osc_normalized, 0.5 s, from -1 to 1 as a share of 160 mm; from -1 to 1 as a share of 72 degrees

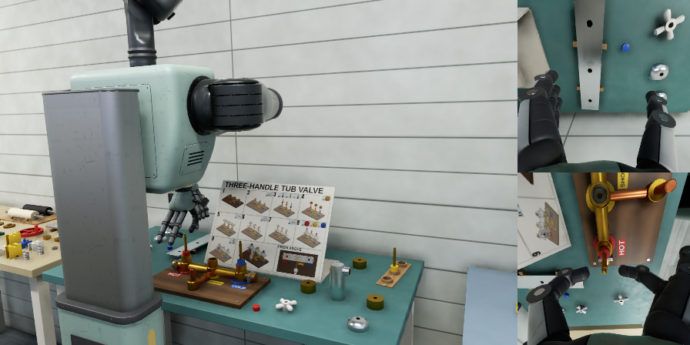R 315 111 133, 1 1 -100, -100 1 -1, 39, tips 0 -29 129, 23 102 129, 0 28 131, -23 102 129. L 537 269 136, 1 0 -100, 8 100 0, 126, tips 0 76 145, 23 -73 146, 0 -74 147, -23 -75 147. Base. Camera -732 -697 545, 88 45 -17, 45 -89 -4

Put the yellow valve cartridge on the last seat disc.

[0.175, -0.668, 0.186, 0.006, 0.007, -0.107, 0.45, 0.000, -0.003, 0.005, 0.000, 0.002, -0.005, 0.000, -0.009, 0.008, 0.000, 0.001, -0.005, 0.001, -0.002, 0.000, 0.000, 0.000, 0.000, -1.00, 0.000, 0.000, 0.000, 0.000, 0.000, 0.000, 0.000, 0.000, 0.000, 0.000, 0.000, 0.000, 0.000, 0.000, 0.000]
